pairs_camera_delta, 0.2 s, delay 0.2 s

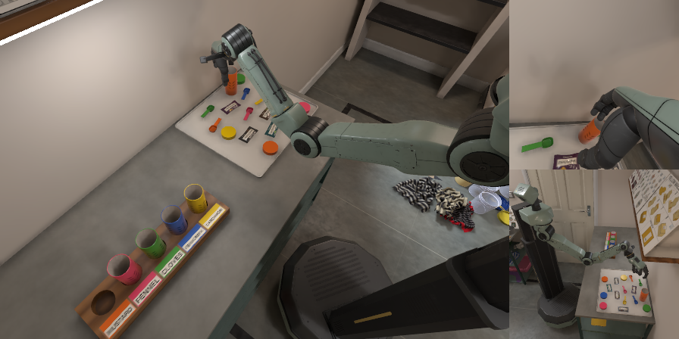R -121 -359 997, -9 43 90, -28 -88 39, 74, tips 19 10 149, 30 103 150, 8 102 150, -13 48 80. Base. Camera 822, 4 -56 -83

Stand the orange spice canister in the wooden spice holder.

position x=+17 y=-66 z=+78 rotation rx=+0.4 ry=+3.5 rz=+5.5 grip=+1 thumb thumb_x=+0 thumb_y=+0 thumb_z=+0 index index_x=+0 index_y=+0 index_z=+0 middle middle_x=+0 middle_y=+0 middle_z=+0 ring ring_x=+0 ring_y=+0 ring_z=+0 | base forward=+0 left=+0 turn_left=+0.0
